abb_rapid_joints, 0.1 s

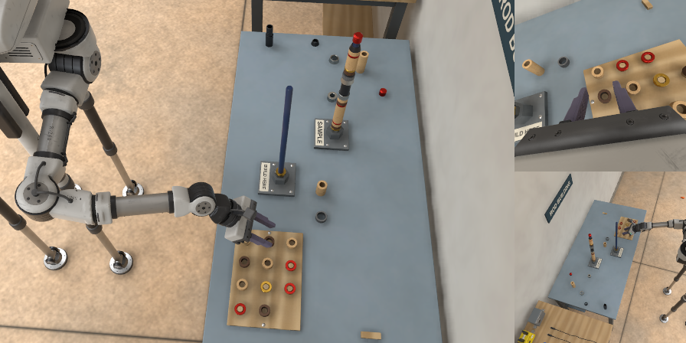R joints 99 81 -103 109 -128 38 35, 733 -341 70, 73 -11 -67, -15 -99 0, 45. Torso joints 588. Base. Camera 715 -832 1267, -1 49 -87, 100 2 0
MoveAbsJ [99.4,81.1,-103.0,109.3,-128.2,37.6,34.6], vmax, fine, tool0;
g_MoveTo 45.2;
Set_torso [587.8];
Set_base [0.0,0.0,0.0];

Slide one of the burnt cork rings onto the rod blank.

MoveAbsJ [99.4,80.0,-103.8,108.5,-129.4,37.1,34.4], vmax, fine, tool0;
Set_base [-0.1,0.0,0.0];
